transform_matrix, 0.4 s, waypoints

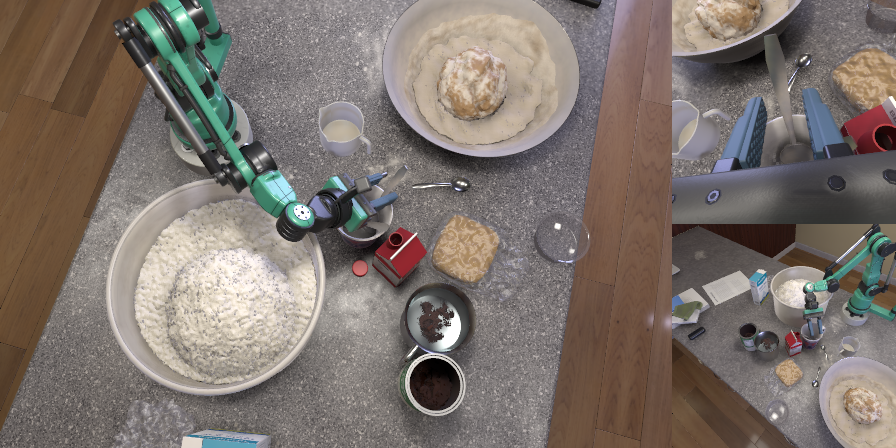R 328 -71 156, 54 63 -57, 77 -64 3, 28. Camera 341 -372 959, -8 28 -96, 96 27 0
matrix: 0.343 0.770 0.537 0.328 0.450 -0.637 0.626 -0.071 0.825 0.027 -0.565 0.156; gripper: 0.028

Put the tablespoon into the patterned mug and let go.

matrix: 0.344 0.771 0.537 0.314 0.449 -0.637 0.627 -0.088 0.825 0.026 -0.565 0.194
